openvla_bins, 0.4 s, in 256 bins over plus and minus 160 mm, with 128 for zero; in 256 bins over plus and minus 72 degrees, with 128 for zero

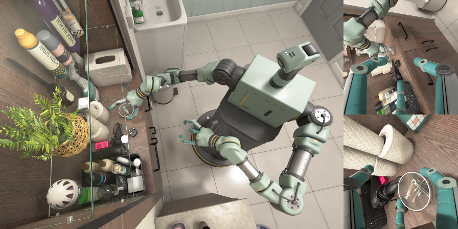R -270 -30 991, -72 50 48, 58 7 81, 108, tips 0 -72 147, 50 26 148, -50 27 148. L 74 77 893, -69 -25 68, 67 13 73, 67, tips 0 41 147, 36 -21 147, -36 -21 147. Camera 1912, -1 -35 -94

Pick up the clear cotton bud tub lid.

129 128 128 128 128 128 193 128 149 130 144 135 127 113 134 127 128 128 128 128 128 128 120 128 128 128 128 128 128 128 128 128
